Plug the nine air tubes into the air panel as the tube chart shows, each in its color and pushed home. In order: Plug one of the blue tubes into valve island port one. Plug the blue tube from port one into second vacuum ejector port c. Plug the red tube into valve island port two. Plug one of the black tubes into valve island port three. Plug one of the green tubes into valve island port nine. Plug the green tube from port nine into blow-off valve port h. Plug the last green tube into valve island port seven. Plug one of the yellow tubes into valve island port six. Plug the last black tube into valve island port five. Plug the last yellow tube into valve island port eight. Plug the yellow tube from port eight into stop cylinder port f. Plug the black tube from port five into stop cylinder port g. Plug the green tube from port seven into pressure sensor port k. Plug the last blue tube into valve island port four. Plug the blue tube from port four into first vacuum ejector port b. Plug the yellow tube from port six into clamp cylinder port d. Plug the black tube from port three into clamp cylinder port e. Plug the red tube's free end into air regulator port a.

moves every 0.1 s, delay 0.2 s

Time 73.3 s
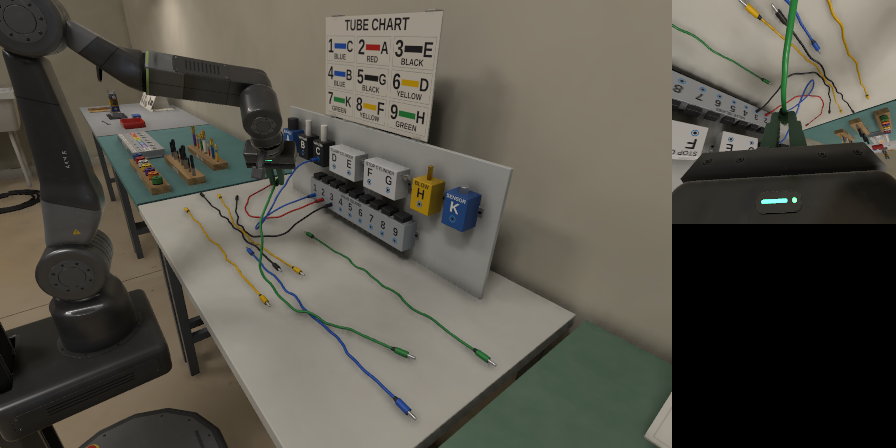C526 R466581471502582558400499504011e382494415

R547529496500517499500
R547529496500516499500
R547529496500516499500
R547528495500517500500
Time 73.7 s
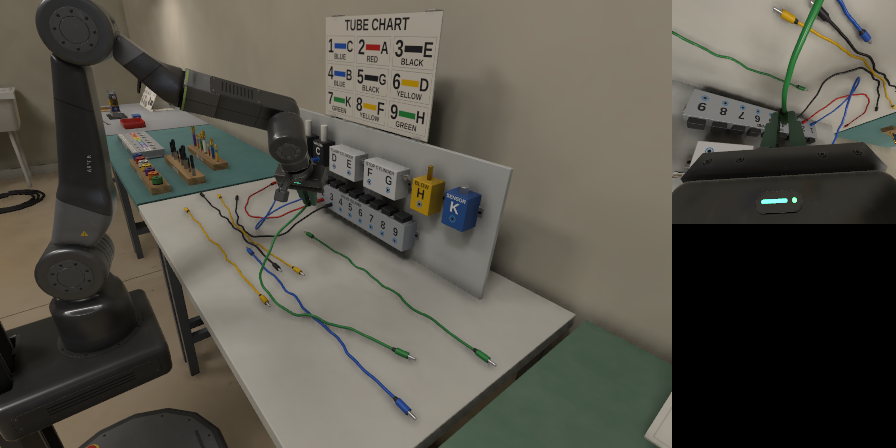C526 R487593470516582555404500529011e398497421

R547528495500517500500
R547528496500517499500
R545528497500516499500
R542525499500516499500
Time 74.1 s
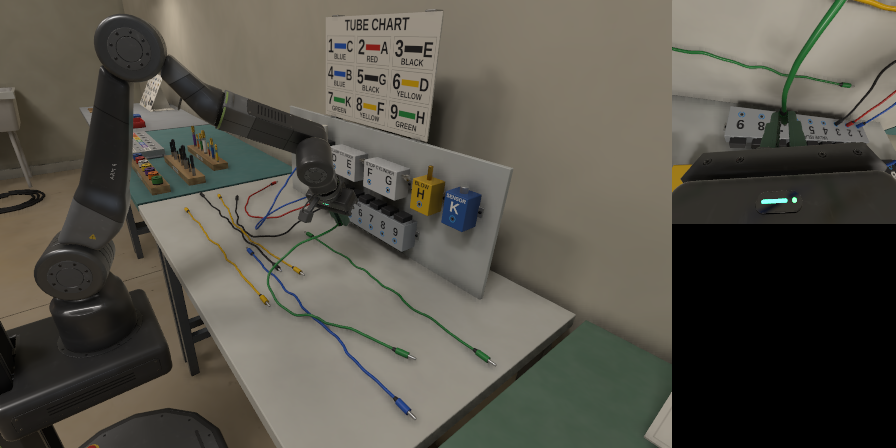C526 R508606468529582549414499552011e415504426

R537522501499515499500
R530517505499514499500
R523512508500512499500
R514507507500509499500
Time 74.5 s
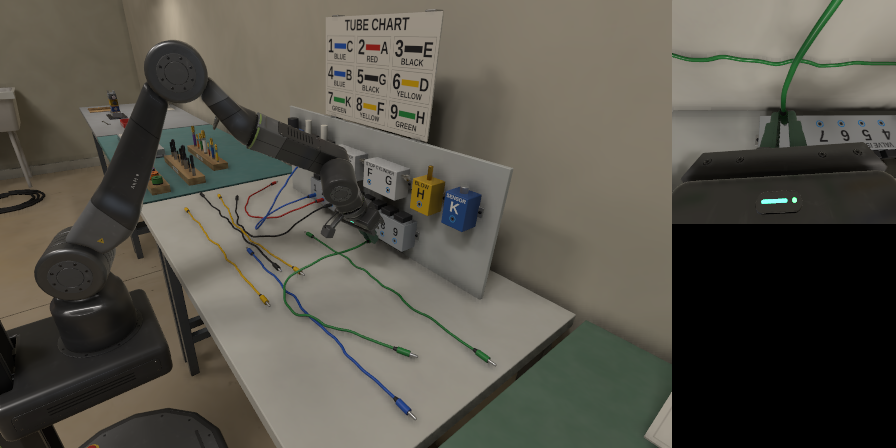C526 R526618467540582541429500570011e429513431

R507503505500506499500
R502501503
R500500501
hold
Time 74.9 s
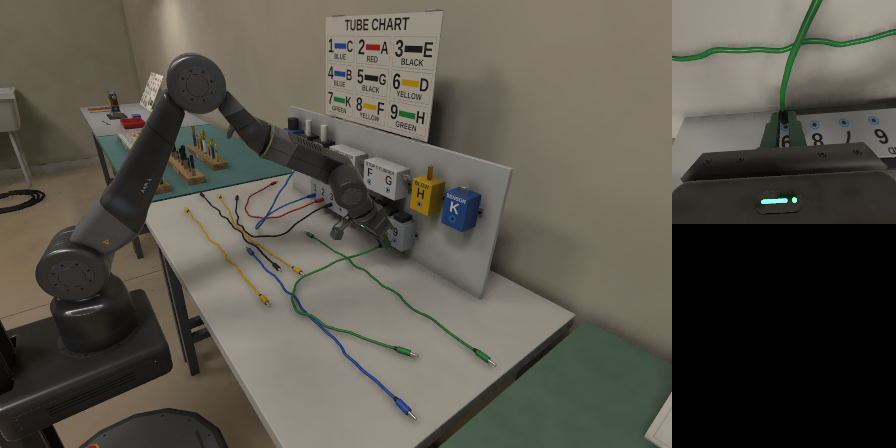C526 R534622470546582535440500580011e433517436

hold
hold
hold
hold
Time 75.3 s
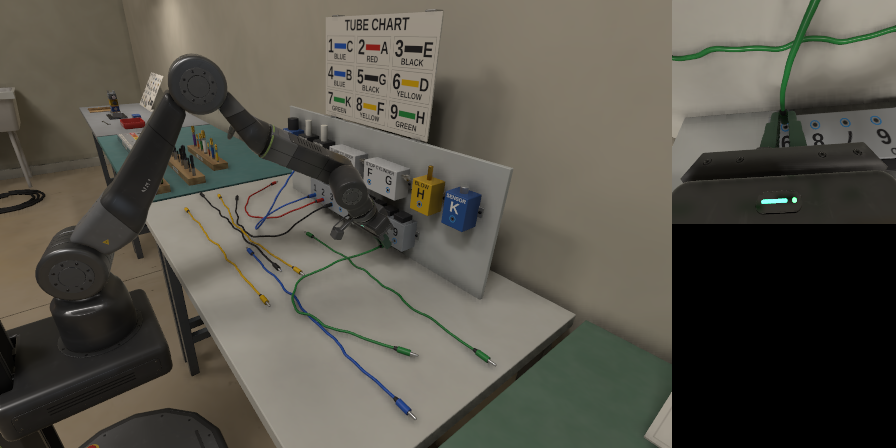C526 R534622471546582534440500580011e434518436

hold
R501499501
R503499503
R505499505
R507499506
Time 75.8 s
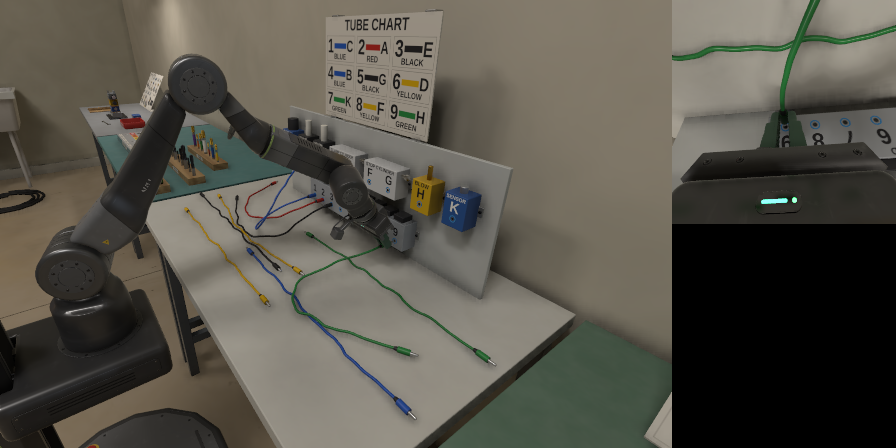C526 R534622471546582534440500580011e434518436

R508499507
R509499507
R509499507501500499500
R509499507
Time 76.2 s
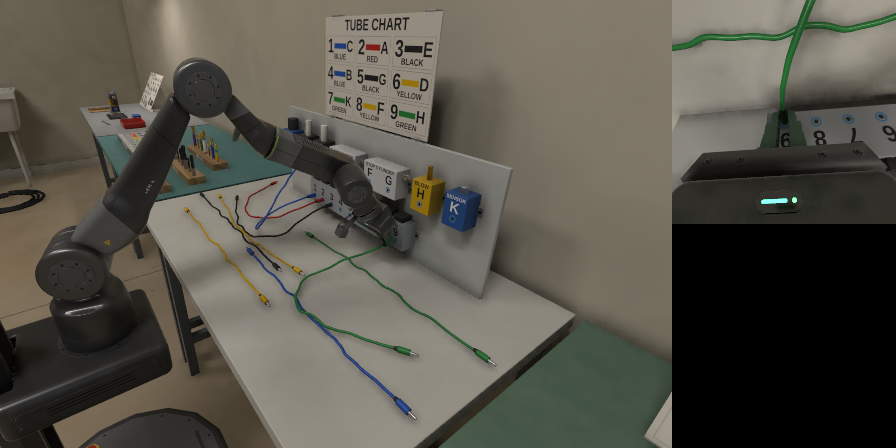C526 R537622473545582534440500580011e436520438

R509499506
R505499504
R502499501
R499499499
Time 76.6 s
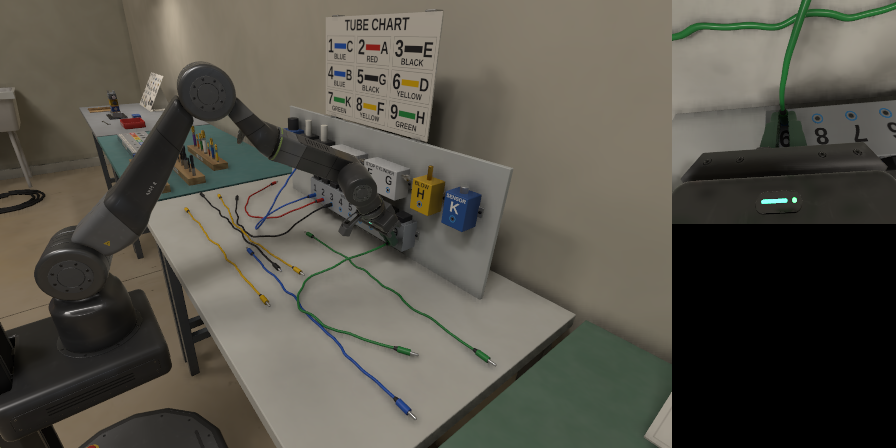C526 R539622474545583534440500580011e437521438

R498499499
hold
hold
hold
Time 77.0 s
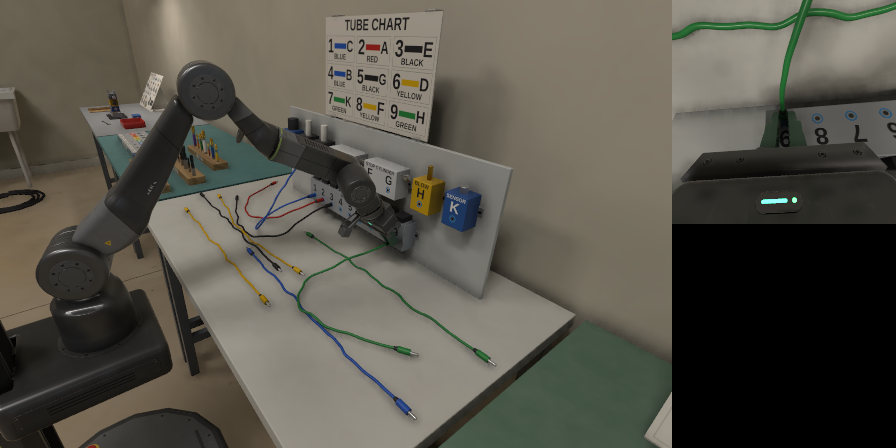C526 R539622474546582535440500580011e437521438

hold
R498499499
hold
hold
R498499499500500500511
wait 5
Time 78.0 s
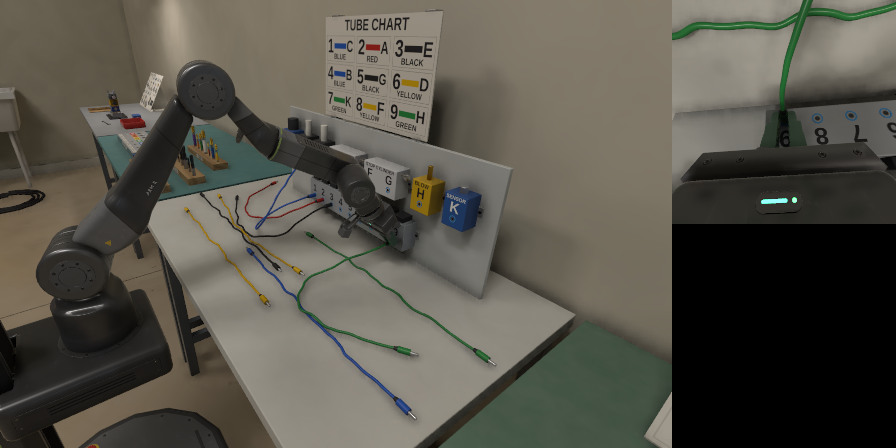C526 R539622474546581535440500580017e436520438

R497496498500501500500
R492491495500503500500
R488485487500507500500
R485482478500511500500
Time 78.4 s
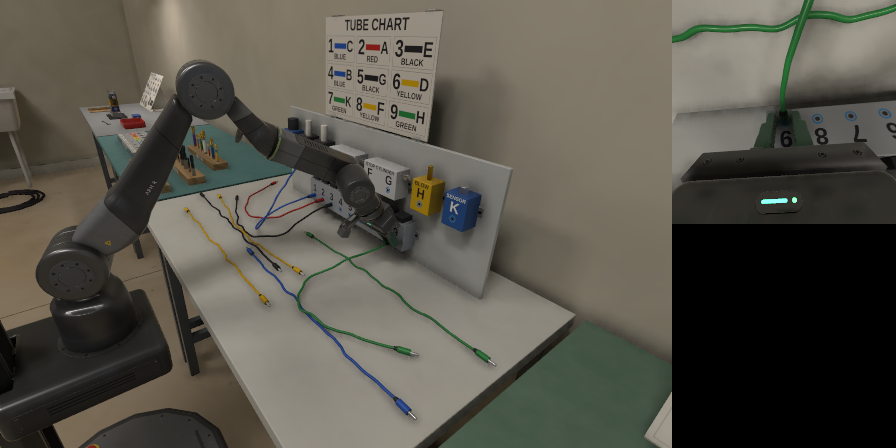C526 R538622473546582535440500580022e436520438

R487484466500514500500
R493491456500517500500
R499498448500518500500
R501503444499519500500
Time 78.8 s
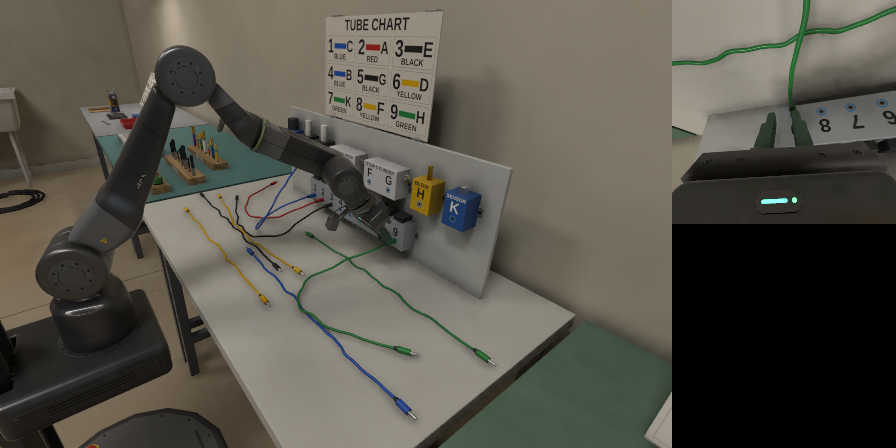C526 R533615464551581528453500588022e429513434

R502504442499519500500
R502505442500519500500
R503505441500519500500
R502504441499519500500
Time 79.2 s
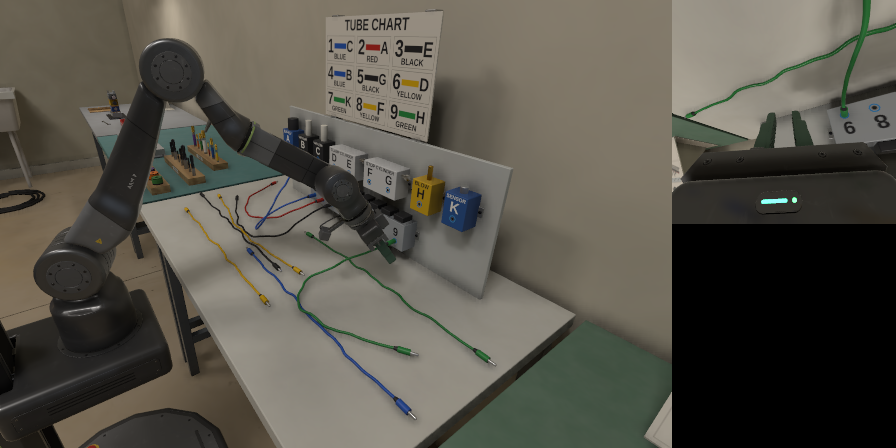C526 R534616440556582512479500598022e428511427

R502505442499519500500
R502506443500519500500
R501510445500519500500
R500515449500517500500
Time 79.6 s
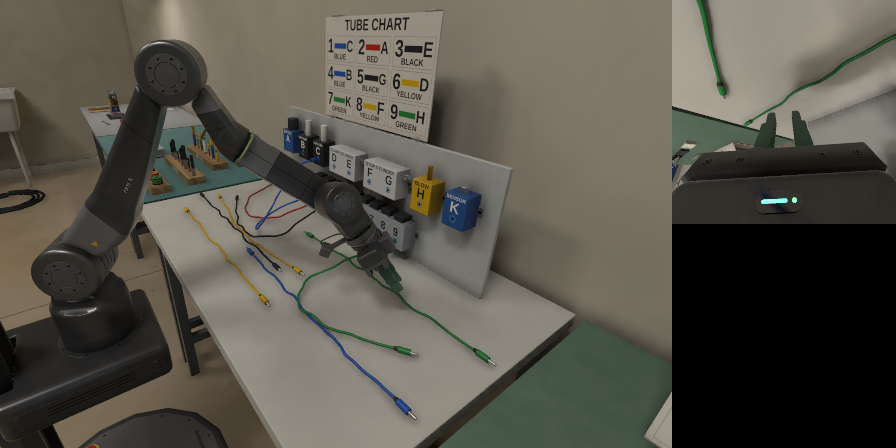C526 R536618415557582496507500600022e431512420

R500517459499513500500
R500513473499509500500
R499507486500505500500
R499502495500502499500
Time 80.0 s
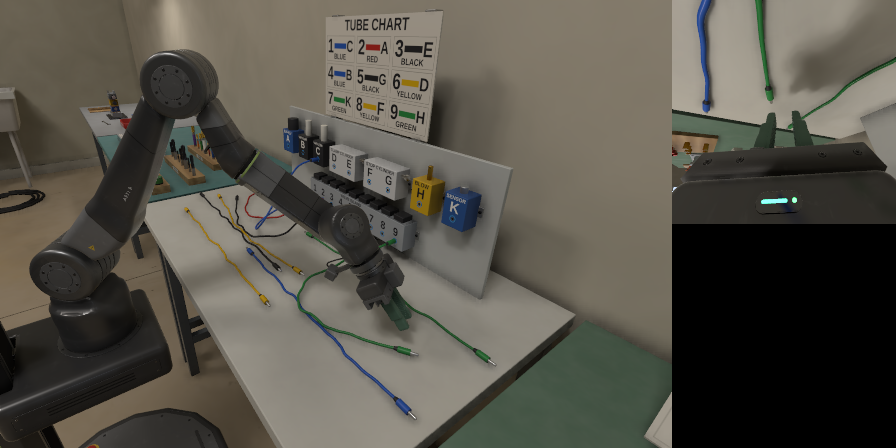C526 R537624393554582482531500595022e437516413

hold
hold
hold
hold
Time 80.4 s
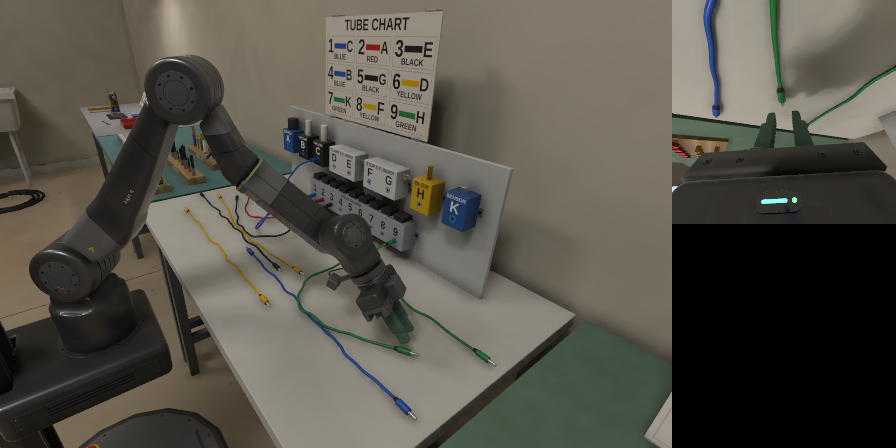C526 R537627390554582480536500593022e439517412

hold
R499498501
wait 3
R498506500
R498513499
R498519498
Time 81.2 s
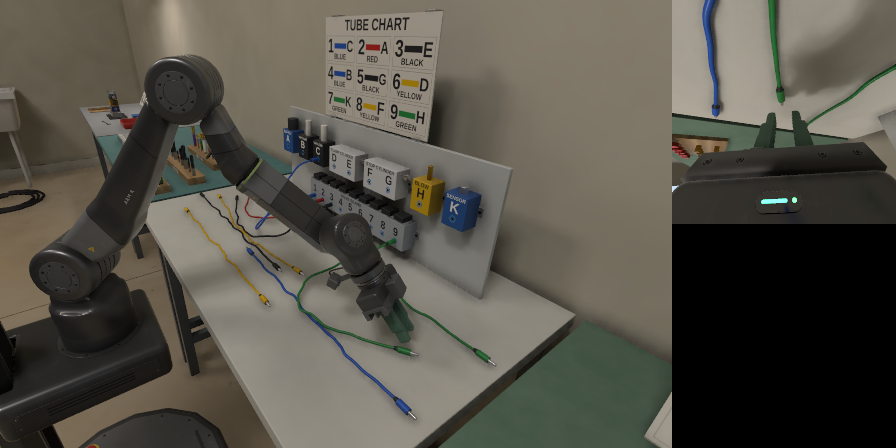C526 R537627390554582480536500593022e438517412

R498519499
R498515499
R498508500500499500478
R498503501
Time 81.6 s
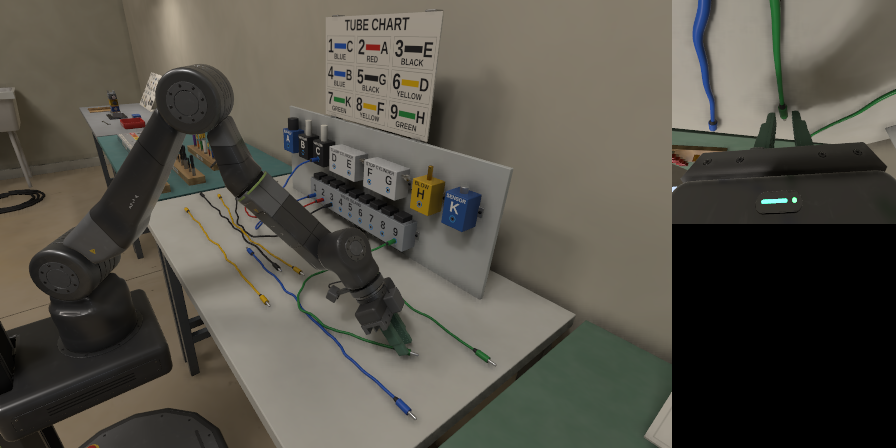C526 R537635389553582480536500593022e443521411

R499500501499500500500
hold
hold
hold
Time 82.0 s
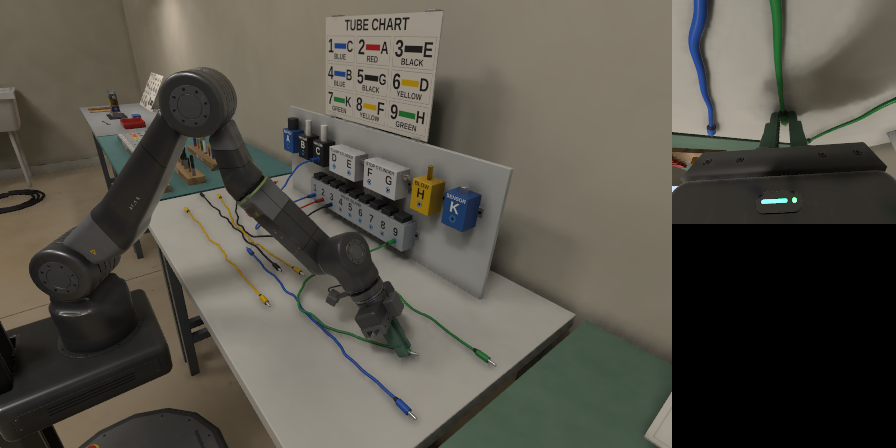C526 R537636389553582479535501594012e444522410

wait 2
R499491500500498500500
R499482502500495500500
R499472510500491500500
R500466520500488500500
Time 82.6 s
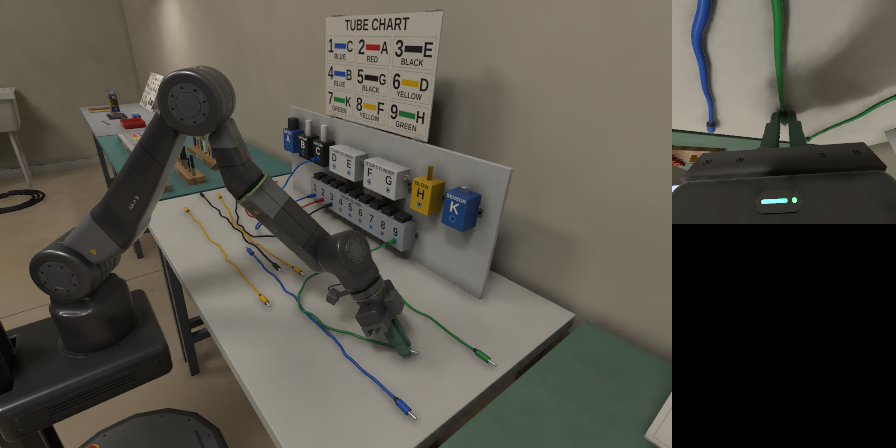C526 R537634389554582481533501594011e443521410

R501465533500485500500
R501467542500484500500
R501468545500484500500
R501467546500483500500
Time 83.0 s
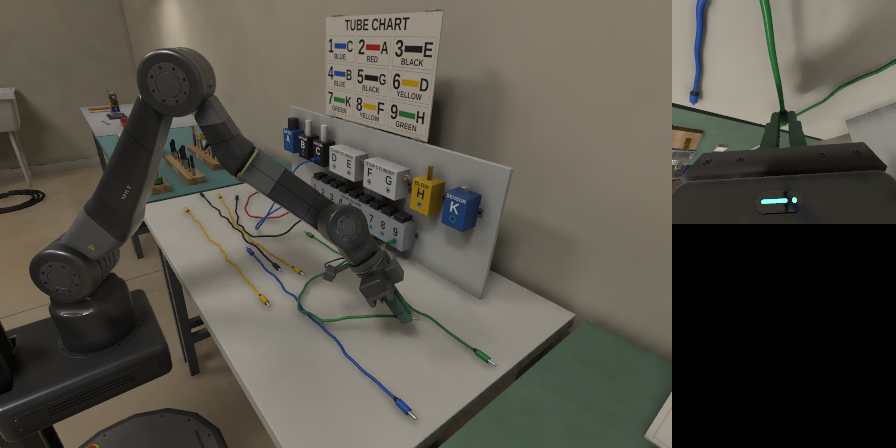C526 R537621400557582491514501599011e435514414

R502467546500483500500
R501467546500483500500
R501467546501483500500
R501467545501483500500
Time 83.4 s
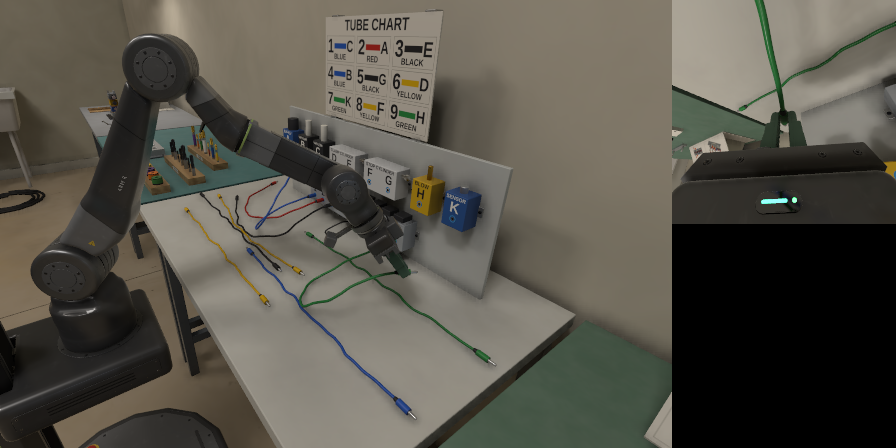C526 R538607420557582505490501599011e427510419

R501468545500484500500
R501469544500484500500
R502475541500484500500
R505482535500485500500
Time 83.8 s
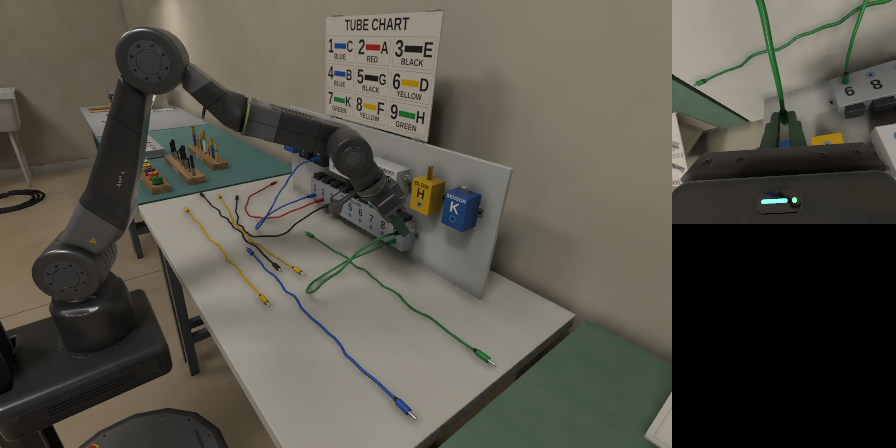C526 R539593440554582519466501594011e423507422

R509491527501486500500
R511499520501488500500
R509502512500491500500
R506502507500495500500
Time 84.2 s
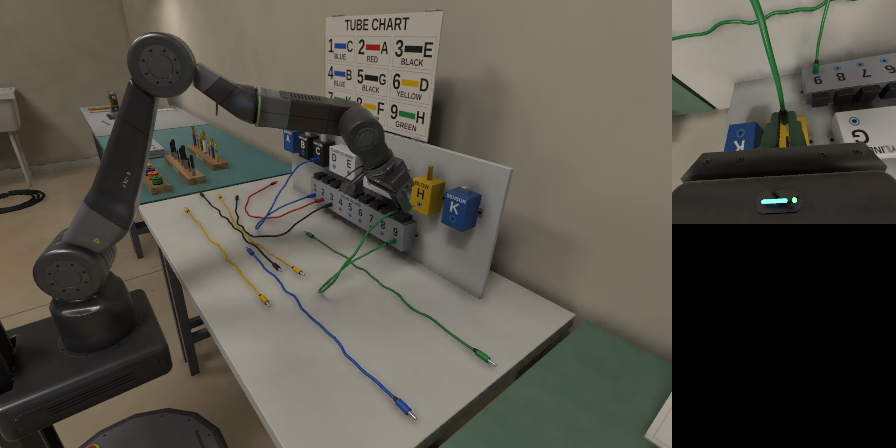C526 R541587453549582529448501585011e425509426

R502501502500498500500
hold
hold
hold
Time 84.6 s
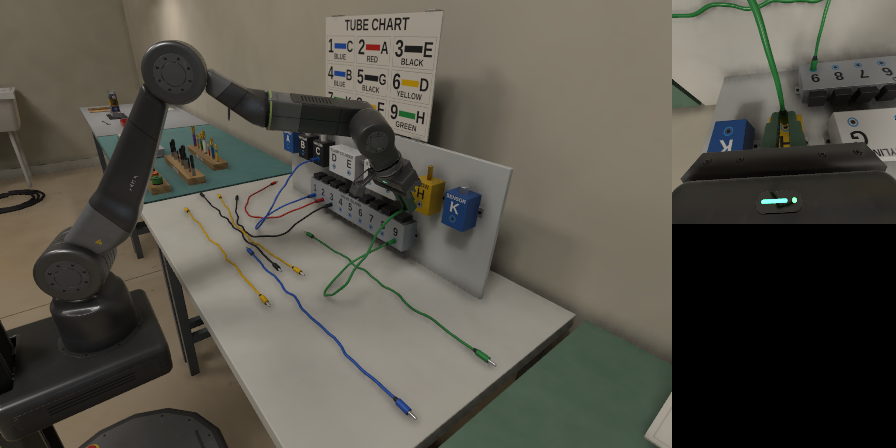C526 R545588457546582534440500580011e429512427

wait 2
R501499502
R503499504501499500500
R505499506
R507499506
R508499507
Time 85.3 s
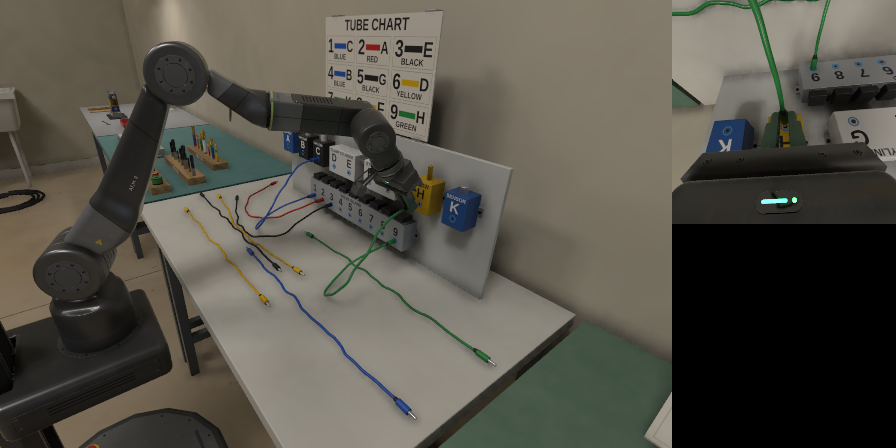C526 R545588457546582535440500580011e430513427

R509499508500500499500
R508499507
R509499507
R507500506
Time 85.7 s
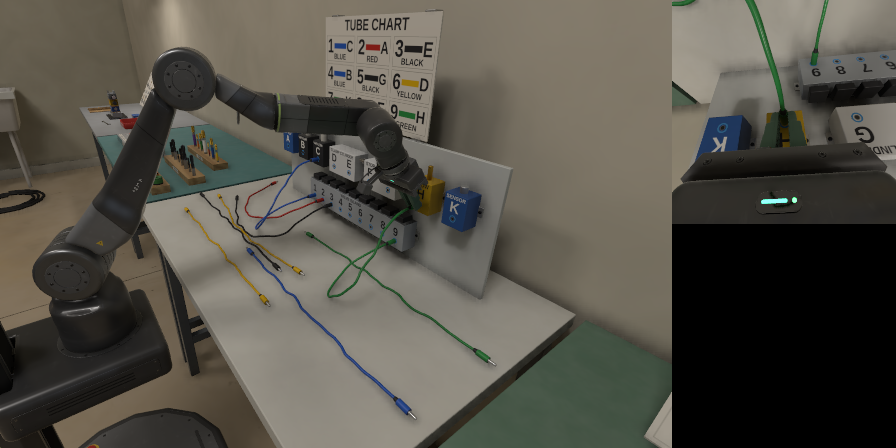C526 R548588459545583534439500580011e433515428

hold
R502500502
R499500500
R498500500
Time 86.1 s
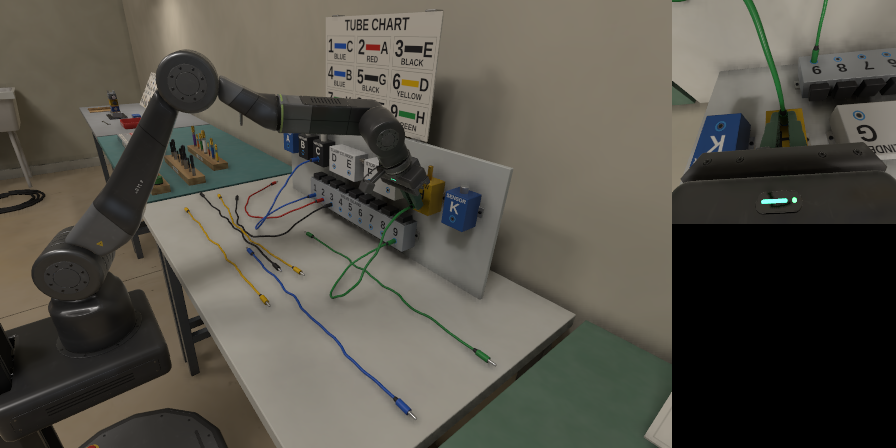C526 R549588460545583534439500580011e434516429

hold
hold
R499499501500500500511
hold
hold
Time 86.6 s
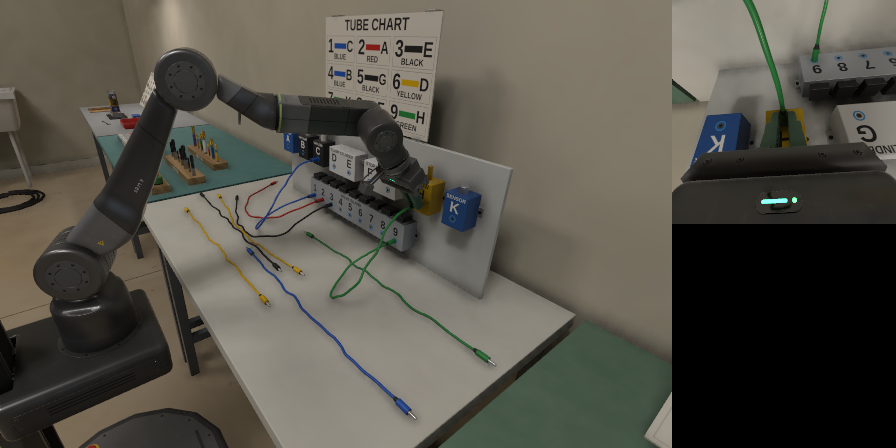C526 R549588460546582535440500580011e433515429

hold
R496496498500499500500
R492491495500497500500
R485486494500493500500
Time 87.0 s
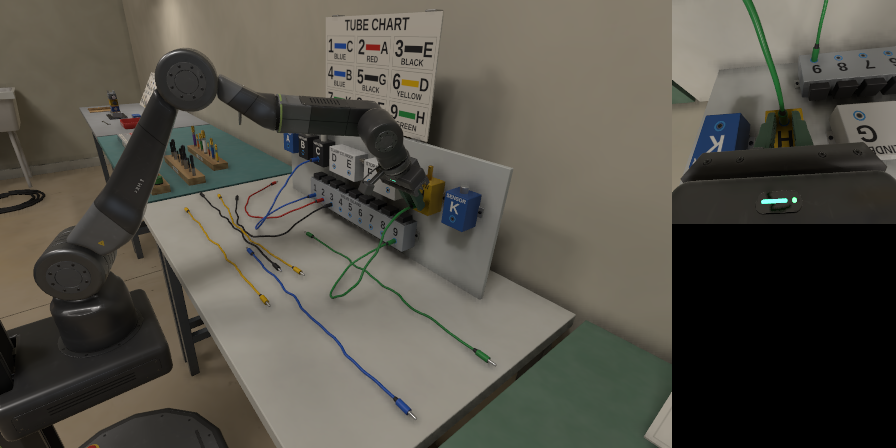C526 R549588460546582535440500580022e433515429

R479483494500489500500
R474489499500486500500
R473499508500484500500
R474509517500483500500
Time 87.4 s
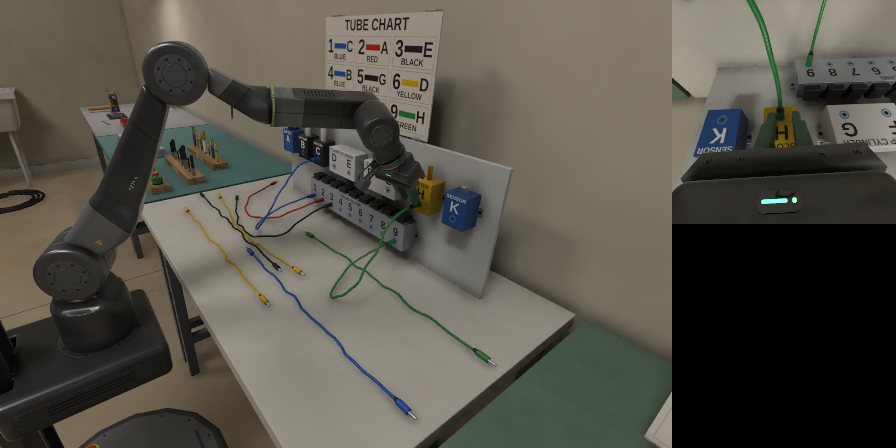C526 R544583458542582539432500573022e429512426

R474515522500482500500
R473518524500481500500
R473519524500481501500
R473519523500481501500
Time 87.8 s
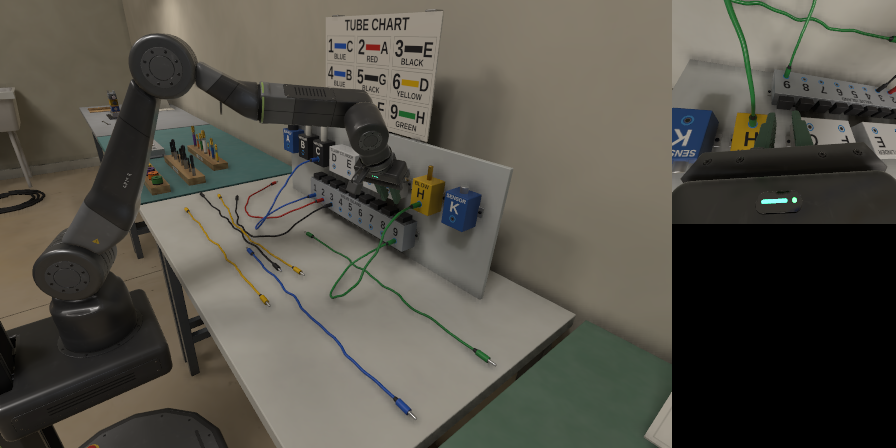C526 R533586464531582548416500554022e426509425

R473518523500481500500
R473518523501481500500
R473519523501482500500
R474519523500482500500
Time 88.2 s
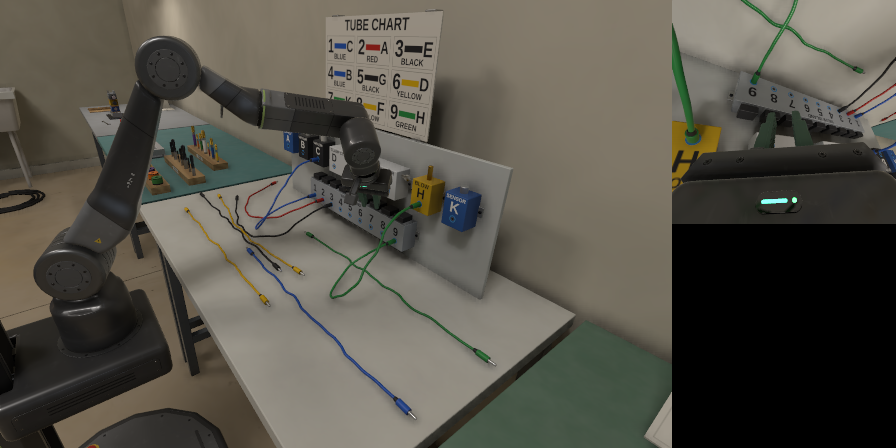C526 R523594473518582555405500531022e426510428

R473518523500481500500
R473518522500481500500
R473518522500481500500
R473519522500481500500
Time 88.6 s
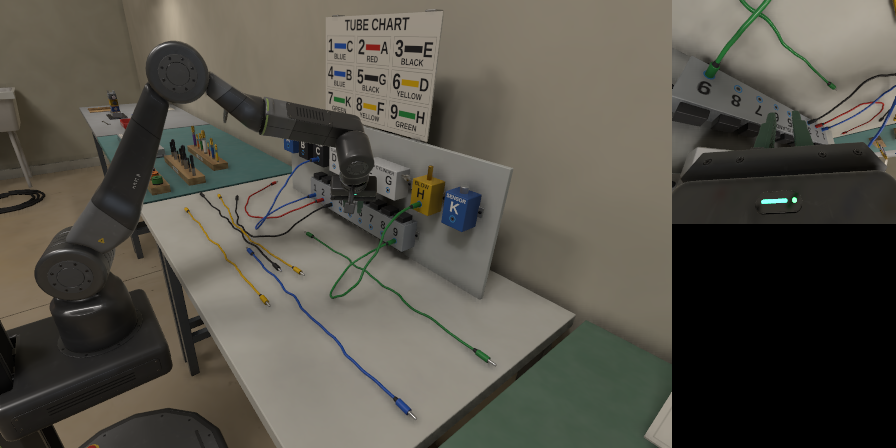C526 R510604484500582558400500500022e428513432

R473519522500482500500
R474518521500482500500
R474518521500481500500
R474518521500481500500
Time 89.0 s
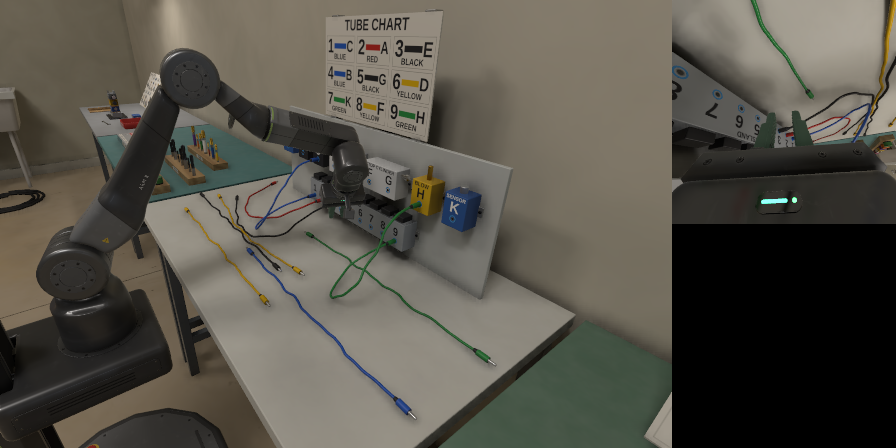C526 R499612494484582556404500472022e430516438

R474519521500482500500
R475518519500483500500
R478515517500485500500
R483511513500488501500
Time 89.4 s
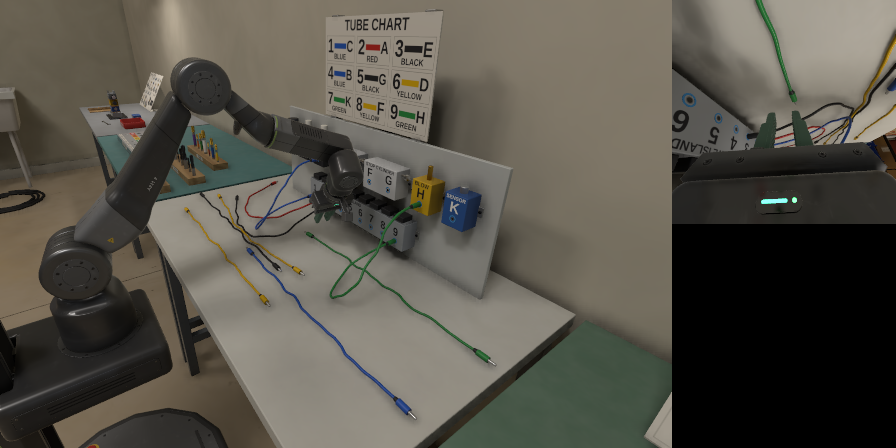C526 R489619502471582550414500449022e432520446

R489507508500492500500
R494504504500496500500
R497501501
hold
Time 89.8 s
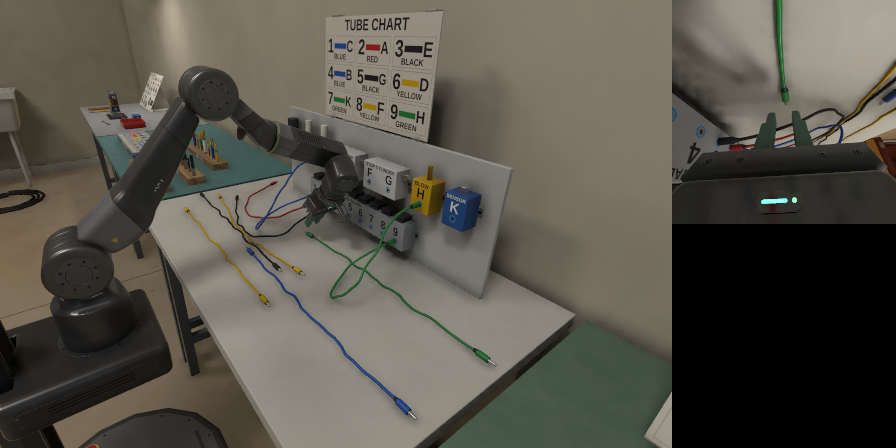C526 R480626509461582542427500432022e433524452

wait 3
R499499499
hold
hold
R500500499
hold
